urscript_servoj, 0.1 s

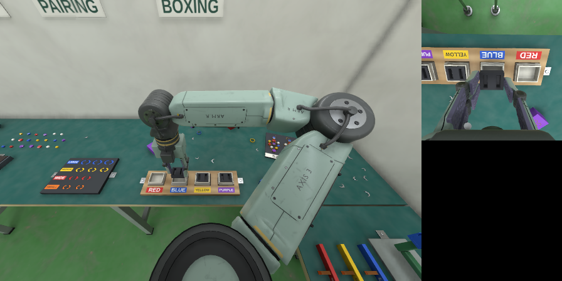R joints 51 111 -72 135 -63 88 86, 518 117 83, 0 0 -100, 0 100 0, 46. Torso joints 574. Base. Head 0 45. Camera 237 0 506, 71 0 -71, 0 -100 0
servoj([0.8944, 1.9288, -1.2613, 2.3491, -1.1064, 1.5312, 1.4970])
rq_move(158)
set_torso([0.574])
set_base([0.000, 0.000, 0.0000])
set_head([-0.0016, 0.7852])

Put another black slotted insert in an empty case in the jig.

servoj([0.8856, 1.9111, -1.2859, 2.3588, -1.1340, 1.5230, 1.5088])
rq_move(162)
